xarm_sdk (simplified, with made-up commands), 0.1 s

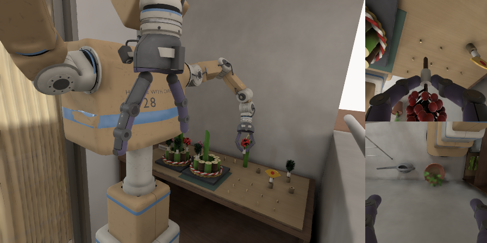R 324 -249 465, 0 0 -100, 0 100 0, 126, tips 0 -74 146, 0 74 147. L 230 545 184, 18 -36 -91, 90 43 1, 11, tips 0 14 146, 0 -14 146. Base. Camera 533 -480 560, -56 80 -23, 81 59 5
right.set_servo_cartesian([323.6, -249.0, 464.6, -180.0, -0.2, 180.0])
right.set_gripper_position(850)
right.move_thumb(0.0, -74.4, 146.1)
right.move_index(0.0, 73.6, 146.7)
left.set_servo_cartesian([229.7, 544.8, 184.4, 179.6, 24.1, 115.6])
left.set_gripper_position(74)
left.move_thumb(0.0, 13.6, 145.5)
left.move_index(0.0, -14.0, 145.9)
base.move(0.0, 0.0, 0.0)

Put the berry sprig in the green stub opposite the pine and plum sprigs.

right.set_servo_cartesian([323.6, -248.9, 464.7, -180.0, -0.1, 180.0])
left.set_servo_cartesian([185.9, 528.6, 180.7, 179.7, 24.1, 105.7])
left.set_gripper_position(0)
left.move_thumb(0.0, 6.2, 142.8)
left.move_index(0.0, -3.0, 141.5)
base.move(0.1, 0.1, 0.0)
